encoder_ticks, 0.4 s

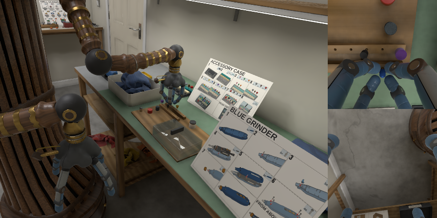R joints 86 37 -104 118 37 -104 -58, 503 -304 56, 0 0 -100, 0 100 0, 195, tips 0 -110 179, 109 0 179, 0 109 179, -109 0 179. L joints -43 51 97 102 -50 -93 -54, 594 383 57, 0 0 -100, -99 -12 0, 19, tips 0 19 179, 19 0 178, 0 -19 179, -19 0 178. Torso joints 456. Base. Camera 903 -734 663, -26 83 -50, 94 34 7
3023,2467,869,3390,2469,860,1386,195,0,-110,179,109,0,179,0,109,179,-109,0,179,1562,2629,3148,3213,1475,995,1433,19,0,19,179,19,0,178,0,-19,179,-19,0,178,456,0,0,2048

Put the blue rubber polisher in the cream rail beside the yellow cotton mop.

3023,2467,869,3390,2469,860,1386,195,0,-110,179,109,0,179,0,109,179,-109,0,179,1561,2629,3148,3213,1475,996,1432,7,0,13,179,15,0,178,0,-12,179,-15,0,178,456,0,0,2048
